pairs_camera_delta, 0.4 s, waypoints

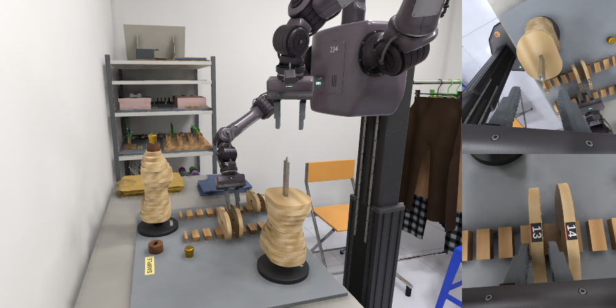R 10 201 1196, 13 96 -26, -97 6 -24, 24. L 154 -79 820, 7 89 45, -96 -6 27, 49. Base. Camera 580, 0 -97 -23

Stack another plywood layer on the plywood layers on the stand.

R: position x=+0 y=+2 z=+1 grip=-24 | L: position x=+0 y=+0 z=+0 | base forward=+0 left=+0 turn_left=+0.0
